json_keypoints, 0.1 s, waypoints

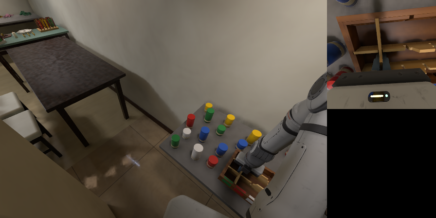R 426 -60 27, 2 0 -100, -31 -95 -1, 5. Base. Camera -3 185 773, 64 30 -71, 42 -91 0
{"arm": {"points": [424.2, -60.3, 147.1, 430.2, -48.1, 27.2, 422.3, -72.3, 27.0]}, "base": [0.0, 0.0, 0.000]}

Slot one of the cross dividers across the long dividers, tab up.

{"arm": {"points": [425.2, -61.2, 144.3, 434.2, -40.4, 24.6, 421.1, -80.8, 24.1]}, "base": [0.9, 0.0, 0.000]}
